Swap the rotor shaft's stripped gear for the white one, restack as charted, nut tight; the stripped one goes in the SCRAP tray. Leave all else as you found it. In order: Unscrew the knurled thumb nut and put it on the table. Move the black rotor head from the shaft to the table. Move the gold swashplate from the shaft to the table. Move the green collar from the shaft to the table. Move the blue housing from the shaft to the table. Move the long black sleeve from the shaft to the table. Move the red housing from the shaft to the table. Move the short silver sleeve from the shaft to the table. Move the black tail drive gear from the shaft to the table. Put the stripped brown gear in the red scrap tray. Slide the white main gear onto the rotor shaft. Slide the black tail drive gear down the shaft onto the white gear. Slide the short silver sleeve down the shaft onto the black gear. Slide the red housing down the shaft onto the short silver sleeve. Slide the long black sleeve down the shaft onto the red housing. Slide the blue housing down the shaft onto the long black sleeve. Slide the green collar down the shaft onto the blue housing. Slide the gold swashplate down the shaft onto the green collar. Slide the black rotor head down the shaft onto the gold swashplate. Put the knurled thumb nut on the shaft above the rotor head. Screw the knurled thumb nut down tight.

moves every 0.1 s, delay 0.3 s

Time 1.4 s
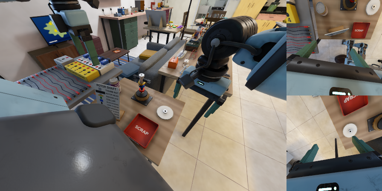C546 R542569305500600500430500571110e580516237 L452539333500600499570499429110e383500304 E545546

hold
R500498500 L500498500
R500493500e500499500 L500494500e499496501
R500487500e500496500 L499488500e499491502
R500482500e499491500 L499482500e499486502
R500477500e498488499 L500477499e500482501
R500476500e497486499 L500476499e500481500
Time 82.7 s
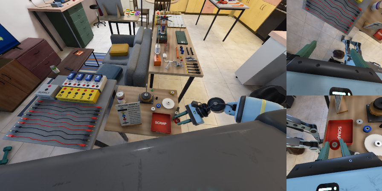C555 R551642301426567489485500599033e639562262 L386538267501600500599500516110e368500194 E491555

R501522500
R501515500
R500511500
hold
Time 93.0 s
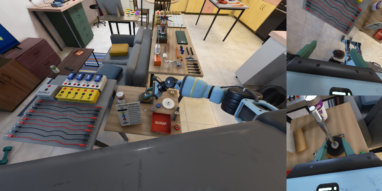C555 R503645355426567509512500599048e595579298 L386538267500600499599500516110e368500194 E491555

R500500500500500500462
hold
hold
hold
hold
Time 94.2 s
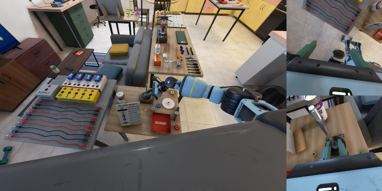C555 R503646355426567509512500599023e594580298 L386538267501600499599500516110e368500194 E491555

R500464500
R500462500
R500462500
R500462500
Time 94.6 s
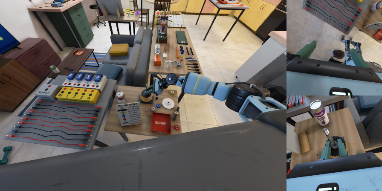C555 R503636355426567509512500599023e598574300 L386538267501600499599500516110e368500194 E491555

R499462500e508478504
R502464501
R513469507500501500500
R527477514
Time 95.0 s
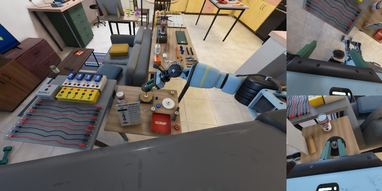C555 R503620355427567509512500599023e602566301 L386538267501600499599500516110e368500194 E491555

R537497517500502501500
R539517518500503501500
R533534516500503500500
R524543513500503500500
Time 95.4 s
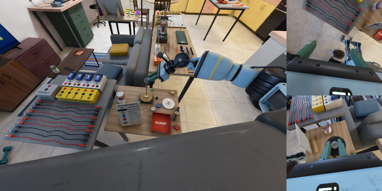C555 R509606358427567510513500599023e607558301 L386538267501600499599500516110e369500194 E491555

R520548510500504500500
R519549509500504500500
R518549508501503499500
R514548507501503499500
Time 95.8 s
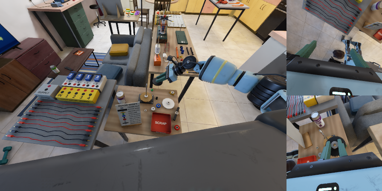C555 R523618365427567513517501598023e610565297 L386538267501600499599500516110e368500194 E491555

R509545504
R505542502
R502533501500500500500
R500524500
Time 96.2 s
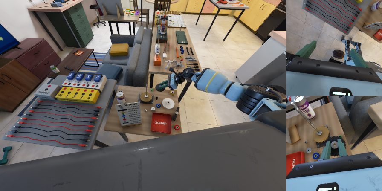C555 R531639368428567516522500598023e605576295 L386538267501600499599500516110e368500194 E491555

R500517500
R500512500
hold
hold
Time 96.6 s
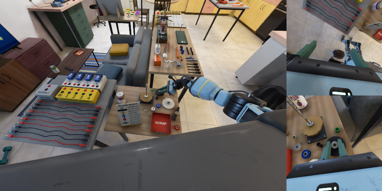C555 R532654369428567517523500597023e598584294 L386538267501600499599500516110e369500194 E491555

hold
R501502499
R500500500500500499522
hold
hold
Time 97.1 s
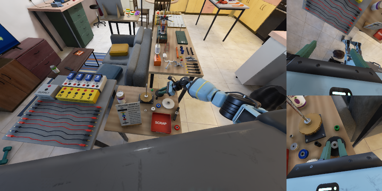C555 R532657369427567517523500597023e596585295 L386538267501600499599500516110e369500194 E491555

hold
R501498500
R502491499
R503482498e515487500
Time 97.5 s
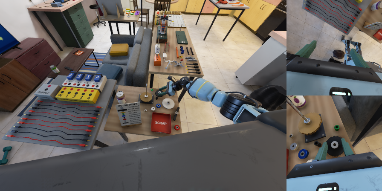C555 R532657369428567517523500597045e596585294 L386538267501600499599500516110e368500194 E491555

R501471495e522481499
R497466489500498501503e525479497
R485479476500495500500
R473495466500493500500
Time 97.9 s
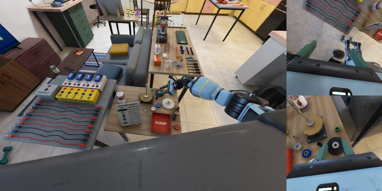C555 R533653368428567517523500597045e599582294 L386538267501600499599500516110e368500194 E491555

R467504470499493500500
R467507481499495500500
R466508491
R467509498
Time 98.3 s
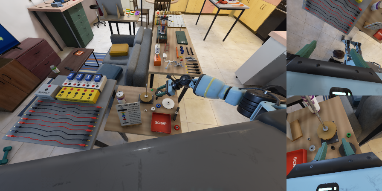C555 R525644357427567512516500599048e607577293 L386538267501600499599500516110e368500194 E491555

R472508502
R477507503
R482506502
R487504502
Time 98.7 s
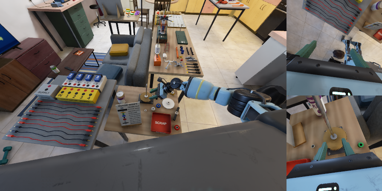C555 R510648354426567509512500599048e600579296 L386538267500600499599500516110e368500194 E491555

R493502501
hold
hold
hold
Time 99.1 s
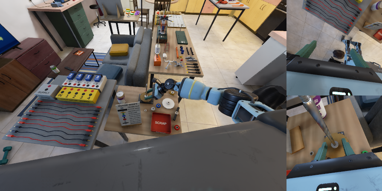C555 R503650355427567509512500599048e593582298 L386538267500600499599500516110e368500194 E491555

hold
R500500500500500500462
hold
hold
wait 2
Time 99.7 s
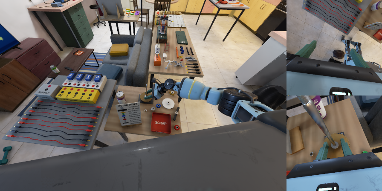C555 R503650355427567509512500599033e592582298 L386538267501600499599500516110e368500194 E491555

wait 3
R500492500
R500482500
R501471500
R501464500
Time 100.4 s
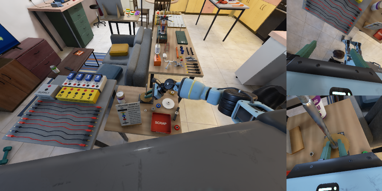C555 R503650355427567509513500599023e592582298 L386538267501600499599500516110e368500194 E491555

R500460500
R500459500
R500459500e511475505
R500458500e510475504
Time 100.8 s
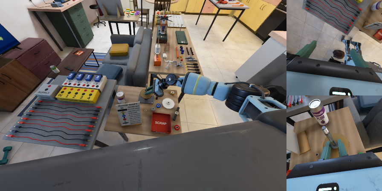C555 R503637355427567509513500599023e597575300 L386538267501600499599500516110e368500194 E491555

R500457500e509477503
R501459498e510479501
R506467486500498501500e516482496
R513476474500497501500
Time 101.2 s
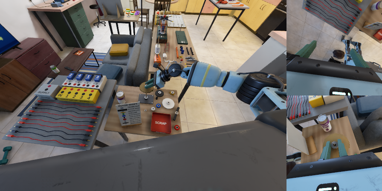C555 R503618355427567509513500599023e602565302 L386538267501600499599500516110e368500194 E491555

R518490463500495500500
R521503458500494500500
R521515457500493500500
R520523459499493500500
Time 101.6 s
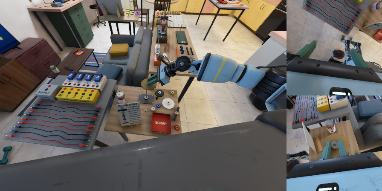C555 R506606349426567508511500599023e609557300 L386538267501600499599500516110e369500194 E491555

R518527461499492500500
R518529462500492501500
R518530462500492500500
R518531463500493500500e513505483
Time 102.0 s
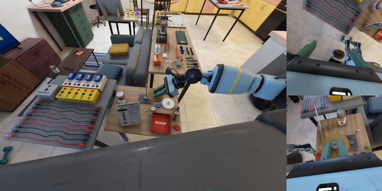C555 R516613329426567500500500600023e621558290 L386538267501600499599500516110e368500194 E491555

R517533466500493500500
R515536470500493500500
R510538479
R506537490
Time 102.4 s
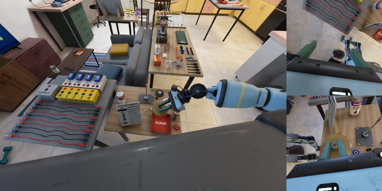C555 R524626313426567492489500599023e627561282 L386538267501600499599500516110e368500194 E491555

R502528497
R500519499
R500509500500499499500
hold
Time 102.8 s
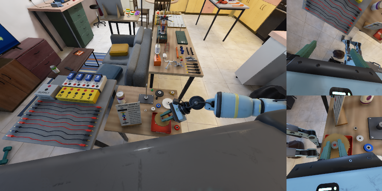C555 R528642305426567488484500599023e628567278 L386538267501600499599500516110e368500194 E491555

R500499501500500500500
hold
R500500500
hold
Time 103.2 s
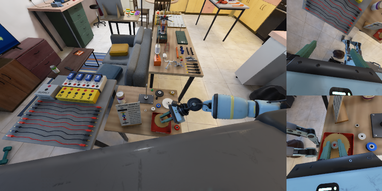C555 R528646305427567487483500599023e626570278 L386538267501600499599500516110e368500194 E491555

R500501500
R500509500
R500517500
R501521499
R501520499
R500516500
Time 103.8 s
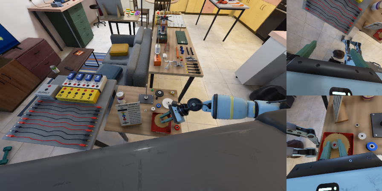C555 R528647305427567487483500599023e626571278 L386538267501600499599500516110e368500194 E491555

R500511501
R500506500
hold
hold
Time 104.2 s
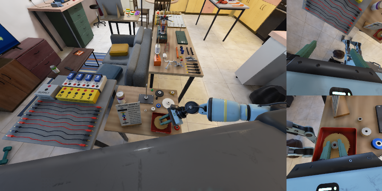C555 R528655305427567487483500599023e624576278 L386538267501600499599500516110e368500194 E491555

R501502499
R501501499500500499521
R501500499
hold
hold
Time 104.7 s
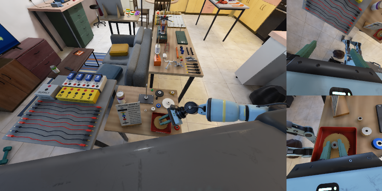C555 R528656306426567487483500599023e623576278 L386538267501600499599500516110e368500194 E491555

R500498501
R501491501
R504481501
R508470506500501500500e512479499
